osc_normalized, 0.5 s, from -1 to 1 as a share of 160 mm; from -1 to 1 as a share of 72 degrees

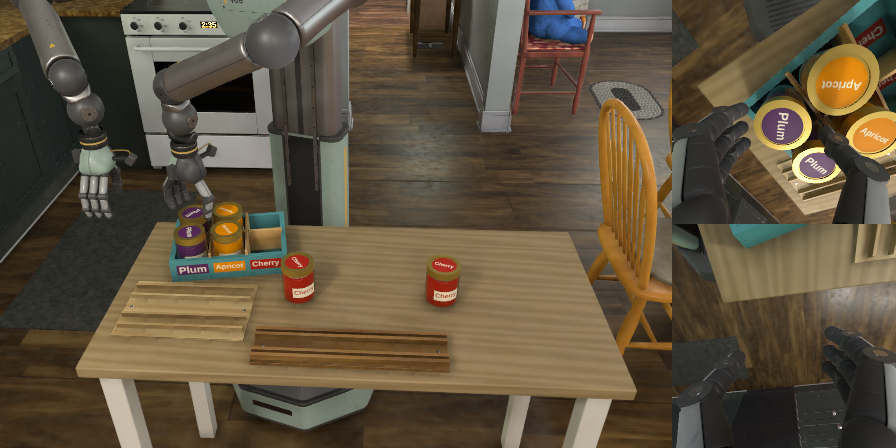R 443 -286 938, 1 0 -100, 97 25 1, 91, tips 0 -55 145, 23 54 146, 0 53 147, -23 54 147. L 378 -94 921, -1 -3 -100, 28 96 -3, 81, tips 0 50 145, 23 -48 147, 0 -49 147, -23 -48 147. Base. Camera 1441 691 1703, -78 -31 -55, -36 93 -2

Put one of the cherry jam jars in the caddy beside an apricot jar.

[0.000, 0.002, 0.000, 0.000, 0.000, 0.000, -0.45, 0.000, 0.000, 0.000, 0.000, 0.000, 0.000, 0.000, 0.000, 0.000, 0.000, 0.000, 0.000, 0.163, 0.585, 0.142, -0.001, 0.001, -0.041, -0.38, 0.000, 0.009, 0.000, 0.000, -0.006, 0.000, 0.000, -0.009, 0.000, 0.000, -0.010, 0.000, 0.000, 0.000, 0.000]
